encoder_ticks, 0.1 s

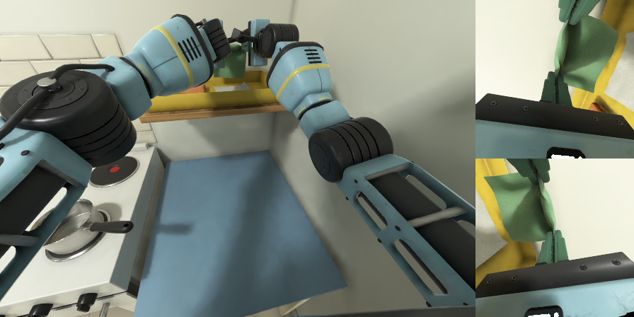R joints 106 -7 -17 35 21 -39 -91, 828 -63 1347, 94 32 -12, 12 3 99, 3. L joints 124 -6 -96 30 39 -41 -24, 816 33 1345, 99 1 -12, -12 -2 -99, 4. Torso joints 474. Base. Head -3 40. Camera 152 -4 1404, 76 -4 -64, -5 -100 0
3250,1973,1853,2452,2290,1603,1017,3,3462,1981,952,2394,2497,1581,1772,4,474,0,0,2048,2017,2504

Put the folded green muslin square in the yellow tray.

3242,1974,1853,2449,2291,1619,1012,2,3453,1978,948,2386,2484,1592,1785,0,474,0,0,2048,2017,2504
